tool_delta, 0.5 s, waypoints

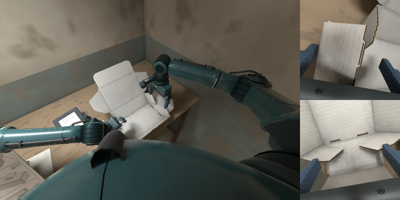R 43 489 400, -3 100 -2, -63 0 78, 110. L -168 533 249, 3 88 46, 73 -34 59, 110. Base. Camera 590, 0 78 63, 100 0 0

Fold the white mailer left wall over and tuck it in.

R503500515500497500468 L502508499500503500500 B500500500
